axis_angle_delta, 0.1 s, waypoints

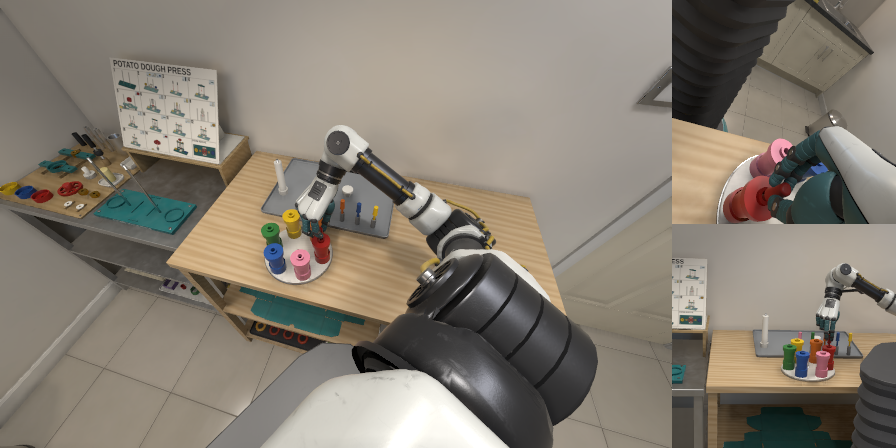R 365 -311 138, 0 0 -100, -13 99 0, 6, tips 15 35 124, 24 56 125, 6 57 125, -10 42 56, -22 42 51. Base. Head -44 50. Camera 52 -59 648, 45 -45 -77, -70 -72 1

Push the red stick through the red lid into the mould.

position: 0.0 0.0 -0.8; rotation: 0.01 -0.20 -0.98 0.6; gripper: 0.0; thumb: 0.1 1.1 -0.3; index: -0.2 -0.6 -0.2; middle: 0.0 -0.4 -0.1; ring: 0.0 -0.1 0.1; little: 0.1 -0.1 0.1
base: -0.1 0.0 0.0
head: 0.5 -0.4
